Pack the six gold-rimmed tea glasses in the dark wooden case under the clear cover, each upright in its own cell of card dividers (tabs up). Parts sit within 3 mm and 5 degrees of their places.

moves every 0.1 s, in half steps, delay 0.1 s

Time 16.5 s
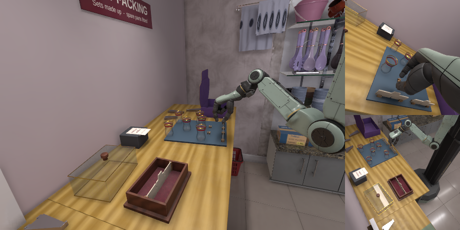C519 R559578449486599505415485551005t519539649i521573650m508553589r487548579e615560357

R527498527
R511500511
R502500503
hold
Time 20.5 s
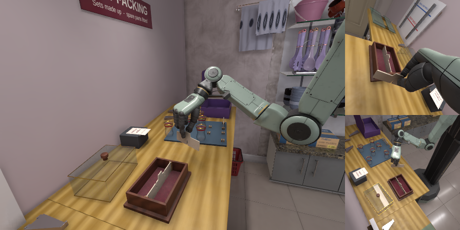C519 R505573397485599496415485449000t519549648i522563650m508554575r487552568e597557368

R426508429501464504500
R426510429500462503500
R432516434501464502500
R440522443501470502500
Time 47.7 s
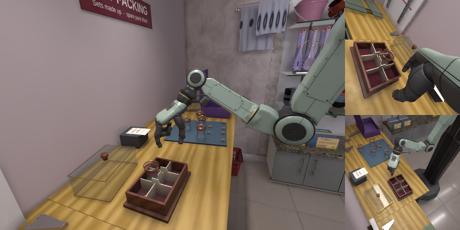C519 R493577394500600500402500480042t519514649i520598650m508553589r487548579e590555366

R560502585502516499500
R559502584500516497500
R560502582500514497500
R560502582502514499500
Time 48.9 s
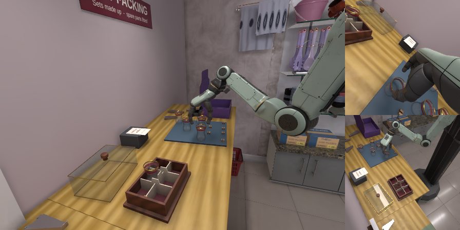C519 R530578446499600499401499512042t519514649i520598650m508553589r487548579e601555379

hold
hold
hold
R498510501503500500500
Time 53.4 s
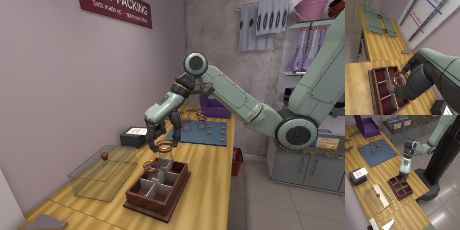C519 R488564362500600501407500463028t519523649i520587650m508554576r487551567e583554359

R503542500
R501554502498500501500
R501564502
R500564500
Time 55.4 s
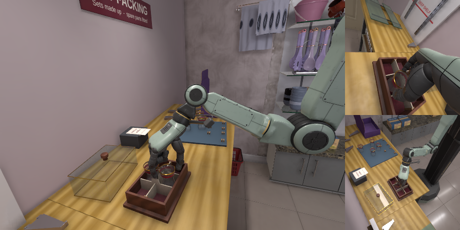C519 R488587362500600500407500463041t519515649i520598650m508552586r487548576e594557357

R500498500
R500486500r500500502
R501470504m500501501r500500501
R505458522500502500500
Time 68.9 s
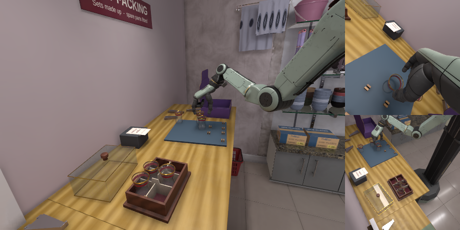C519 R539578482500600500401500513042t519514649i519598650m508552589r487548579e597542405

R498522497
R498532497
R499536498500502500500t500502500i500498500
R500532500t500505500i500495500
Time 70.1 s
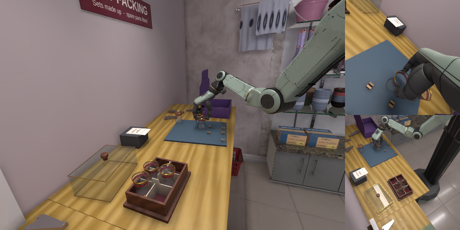C519 R539588482500600500401500514030t519522649i519589650m508552589r487548579e598544403

R499484498t500512498i501489498m500500496r500500496
R498468494m500500496
R488454472500496500500t500512498i501488498m500500496r500500497
R478446446500492500500m500500496r500500497
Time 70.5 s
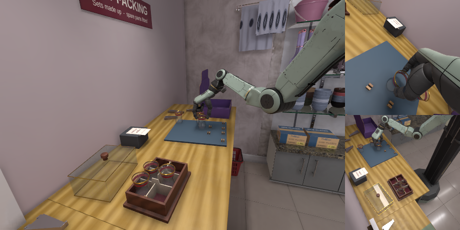C519 R538584482500600500401500514028t519523648i520587650m508553585r487548576e598544403

R468452424500492500500m500500496r500500497
R463462412500490500500m500500496r500501497
R461468406499488498500m500500496r500501497
R461470409499490498500
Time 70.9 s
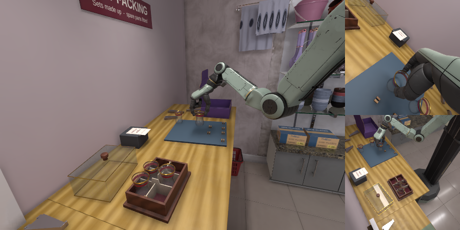C519 R532574466500600501400500508028t519523648i519587650m508553580r487549572e596547395

R461472409497490500500m500501497r500501497
R461474406498488501500
R460476404498488501500
R459482403497490500500r500502499
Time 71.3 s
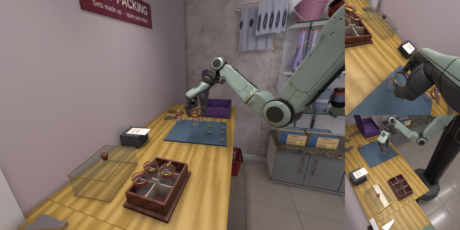C519 R523568446500600501400500500028t519523648i519587650m508554576r487550568e594551386

R458488405497490500500
R458492405498490501500
R460494404498490501500
R460494404498488501500
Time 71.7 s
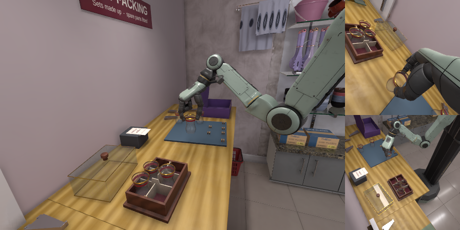C519 R514566425500600501400500492028t519523648i519587650m508554576r487552567e593553377

R460494404500488500500
R460492404500490500500
R460492404498490501500
R460494404497490500500
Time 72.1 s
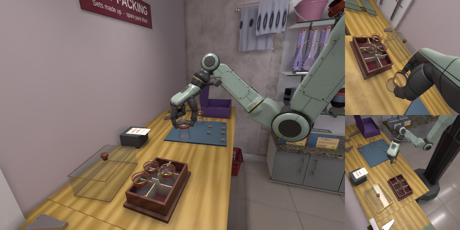C519 R505564403500600501401501484028t519523648i519587650m508554576r487552567e591555370

R460494404497490500500
R460492404498490501500
R460494404500488503500
R460494404498488501500
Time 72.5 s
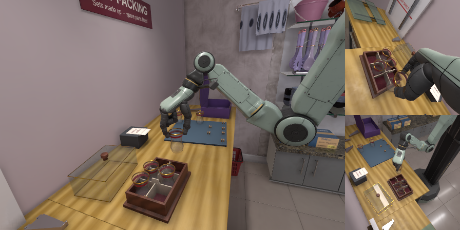C519 R496563382501600501403501477028t519523648i519587650m508554576r487552567e588555364

R460498404498490501500
R461500406498490501500
R463502412498490501500
R468500424498492501500
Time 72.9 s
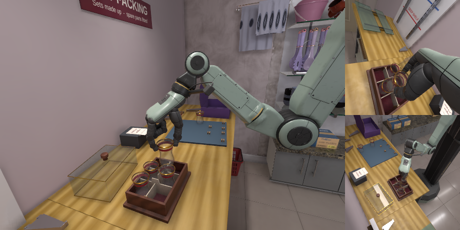C519 R487563361501600501405501469028t519523648i519587650m508554576r487552567e583554358

R478502446498494501500
R485500468
R494498487498498501500
hold
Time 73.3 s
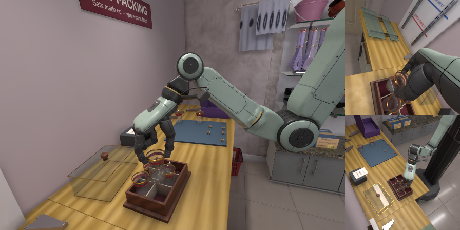C519 R482564348501600500407501464028t519523648i519587650m508554576r487552567e580553355

hold
hold
R500498500498500504500
R501496502496500511500
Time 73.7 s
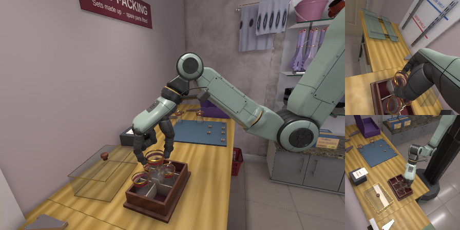C519 R482564347500600500407500464028t519523648i519587650m508554576r487552567e580553355

R504492502492500516500
R507492502489500521500
R507490502488500527500
R507492499487500528500
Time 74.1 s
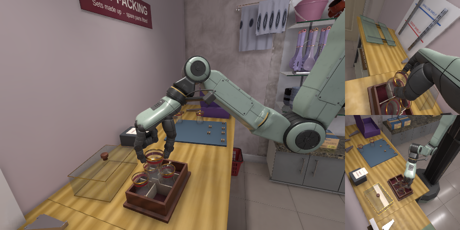C519 R482563347489599495408487464028t519523648i519587650m508554576r487552567e587555355

R507494499488500527500
R507496499490500523500
R504498499492502516500
R502500499493500511500
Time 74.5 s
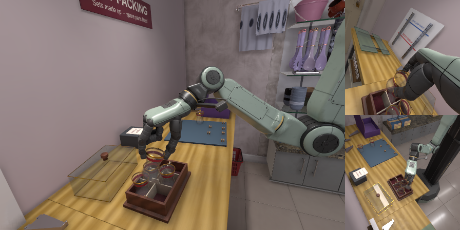C519 R482561347469594486412466466028t519523648i519587650m508554576r487552567e599558354

R500500500497500505500
hold
hold
R500498500502500496500
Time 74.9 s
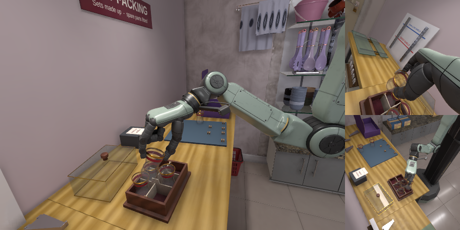C519 R482561347465592484414461467028t519523648i519587650m508554576r487552567e602559354

R500498500505500491500
R497498500508500484500
R496502501511498479500
R494504499513498474500
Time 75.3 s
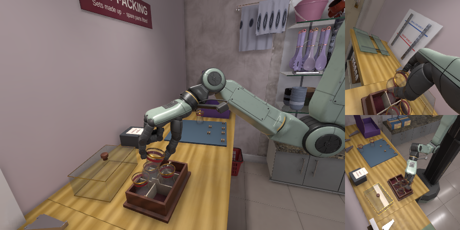C519 R482561347471595487411468466028t519523648i519587650m508554576r487552567e598558355

R494504499513500472500
R494502499512500473500
R497502500511500476500
R499502498508500484500
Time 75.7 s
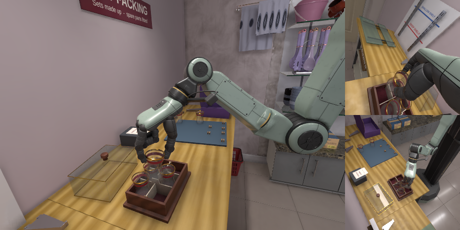C519 R482563347491600496407490464028t519523648i519587650m508554576r487552567e585555355

R499502498505500491500t499511499i502488498
R500500500
hold
R500498500500500500500
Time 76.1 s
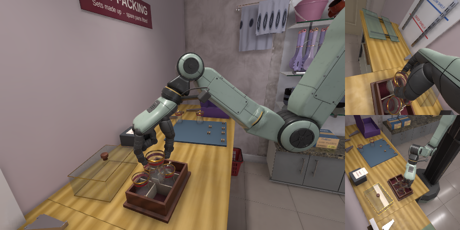C519 R482564347500600500407500463028t518523649i520587650m508554576r487552567e580553355

R500498500
R500500500
R500510500
R500524500499500498500t501512498
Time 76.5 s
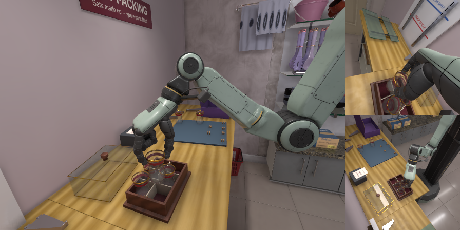C519 R482564347500600501407500463028t518523649i520587650m508554576r487552567e580553355

R498542501
R498556501
R503564500
R503564500
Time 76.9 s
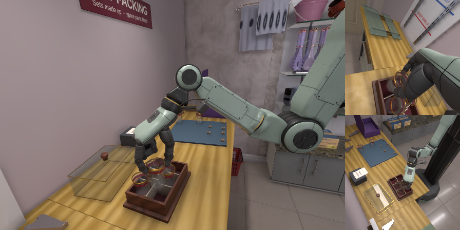C519 R482573347501600500407501463028t518523649i520587650m508554576r487552567e584554355

R502554499
R500538500
R500524500
R500518500t502509499i501491499
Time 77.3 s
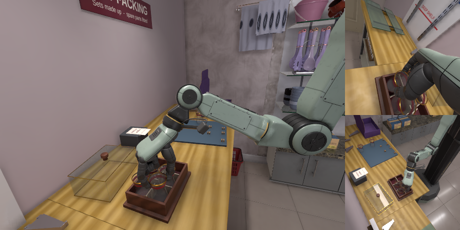C519 R482585347501600500407501463028t518523649i520587650m508554576r487552567e588556354

R500508500t500503500i500497500
R500502500t499500500i500501500
Rt499499500
Rt500499500i500501500
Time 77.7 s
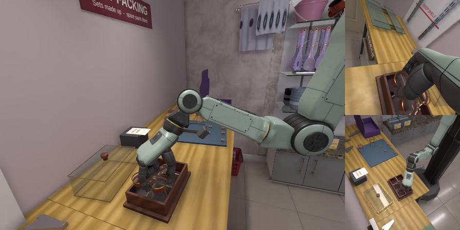C519 R482587347501600500407501463030t518522649i520588650m508554576r487552567e589556354

Rt500499500
Rt500499500i500501500
R503496500t500496500i500505500m500500501r500499501
R503494500t501493500i500508500m500499507r500498506
Rt501495500i500507500r500497508
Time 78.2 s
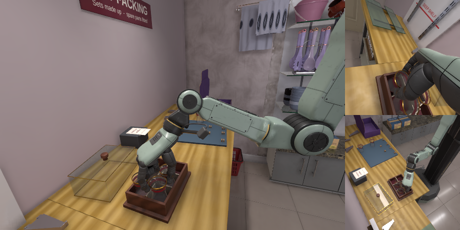C519 R482587347501600500407501463033t518520649i520590650m508554576r487552568e589556354

R500498500m500500507r500498508
Rm500500507r500499506
Rt501500500m500500506
R500496500r500500502
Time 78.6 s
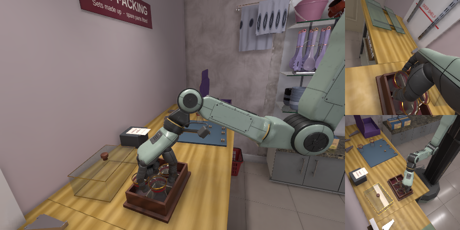C519 R482587347501600500407501463041t519515649i520597650m508553585r487549577e589556354

R500484500m500500502
R501470504500502500500r500500501
R507460522
R516456543500504500500
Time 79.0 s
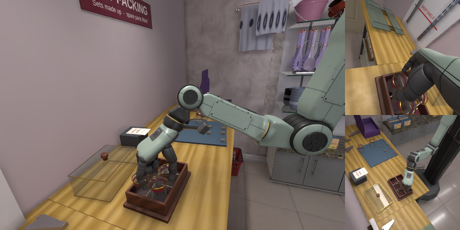C519 R482583348500600500407500464041t520515649i520597650m508552590r487549579e588556354

R525472570500506500500
R534492591499508498500
R537502598499510498500
R535502600502510499500
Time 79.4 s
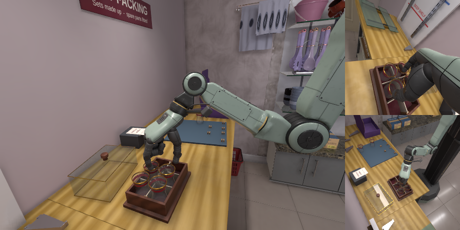C519 R487577362500600499405500468041t520515649i520597650m508552590r487549580e590556358

R534500598502508499500
R534500598502508499500
R534502598502510499500
R534502598502510499500
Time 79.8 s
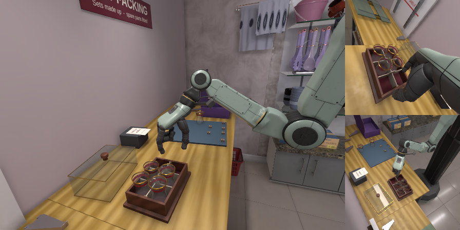C519 R495577384500600499403500475041t520515649i520597650m508552590r487549580e593556362

R537500598502510499500
R536500597500510500500
R534500598502508499500
R534500598502508499500
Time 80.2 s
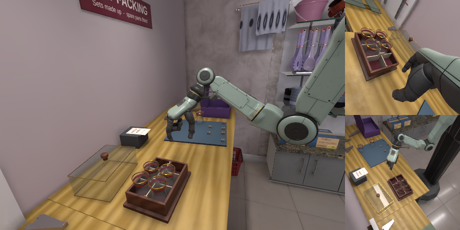C519 R503577405500600499402500482041t520515649i520597650m508552590r487549580e594556368

R534500598502510499500
R536502597502510499500
R536500597502510499500
R534500598502508499500
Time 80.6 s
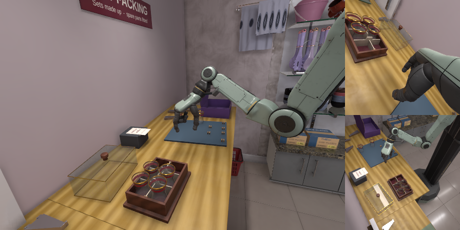C519 R511578427500600499401500489041t520515649i520597650m508552590r487549580e593554377

R534500598503508500500
R534500598503510500500
R536500597502510499500
R536500597500510500500
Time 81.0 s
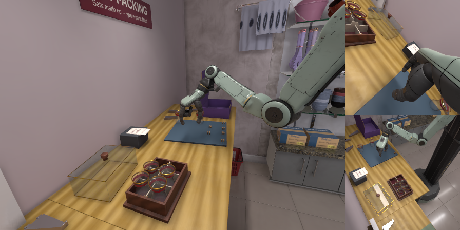C519 R519578449500600500400500495041t520515649i520597650m508552590r487549580e593550388

R536500597500510500500
R534500598502508499500
R534500598503508500500
R536500597503510500500
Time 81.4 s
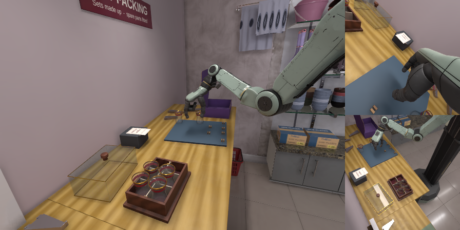C519 R527578471500600499400500502041t520515649i520597650m508552590r487549580e593543401

R536500597502510499500
R534500595502510499500
R532500589503508500500
R528500577503508500500
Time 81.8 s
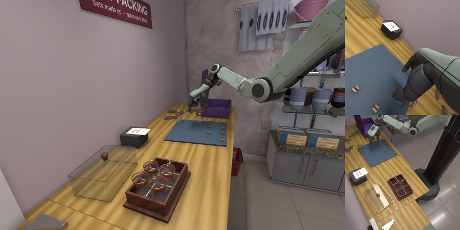C519 R535578492500600499400501509041t520515649i520597650m508552590r487549580e594533415

R521498555
R512498531502504499500
R503498513
R500500503
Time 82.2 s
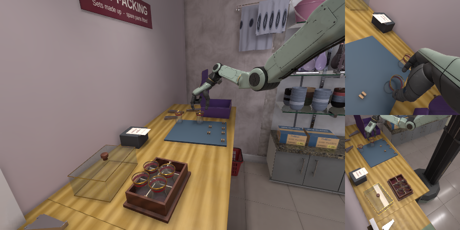C519 R539578505500600499401500514041t520515649i520597650m508552590r487549580e595525425

hold
hold
R499510498501500502500
R499522498
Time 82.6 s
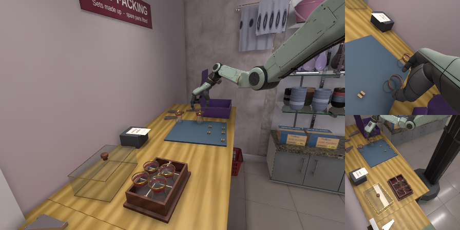C519 R539578506501600499401501514041t520515649i520597650m508552590r487549580e594525425

R500534500
R500538500502498499500t500502500i500498500
R500530500t500505500i500495500
R499520498501500502500
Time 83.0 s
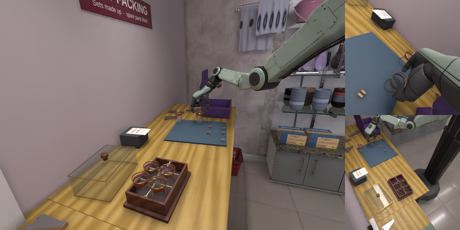C519 R539585506500600500401500513041t520515649i520597650m508552590r487549580e595525424

Rt500504500i500495500
Rt500504500i500495500
R500500500t500504500i500494500
Rt500504500i500494500
